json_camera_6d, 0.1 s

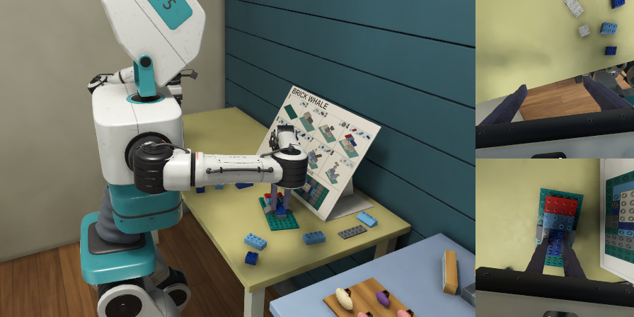R 143 158 1336, -1 89 45, 99 -6 15, 30. L -251 -140 1580, -1 89 45, 33 43 -84, 128. Base. Camera 1569, 1 -89 -45
{"right": {"position": [0.143, 0.158, 1.336], "rotation": [-0.164, -0.450, 0.878, 0.986, -0.063, 0.153], "gripper": 0.030}, "left": {"position": [-0.251, -0.140, 1.580], "rotation": [0.943, -0.138, 0.301, 0.331, 0.431, -0.840], "gripper": 0.128}, "base": [0.000, 0.000, 0.000]}

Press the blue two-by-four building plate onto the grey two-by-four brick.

{"right": {"position": [0.144, 0.153, 1.332], "rotation": [-0.165, -0.453, 0.876, 0.986, -0.063, 0.153], "gripper": 0.039}, "left": {"position": [-0.251, -0.140, 1.581], "rotation": [0.944, -0.138, 0.301, 0.331, 0.431, -0.840], "gripper": 0.128}, "base": [0.000, 0.000, 0.000]}
